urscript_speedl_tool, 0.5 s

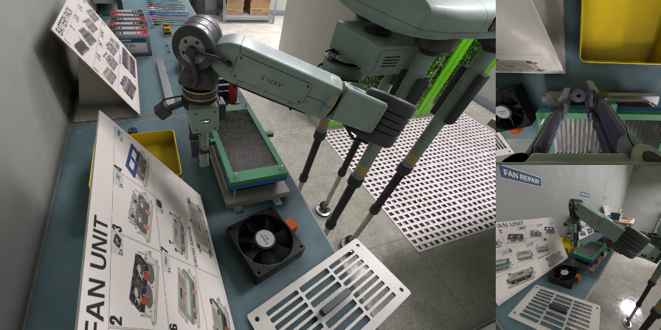R -65 407 439, 0 100 0, -33 0 94, 23. Base. Camera 513, 7 70 71, 100 -9 0

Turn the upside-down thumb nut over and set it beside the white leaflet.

speedl(in_tool([-0.004, -0.004, 0.144, 0.01, 0.00, -0.08]), a=5)
rq_move(222)
set_base([0.000, 0.000, 0.000])
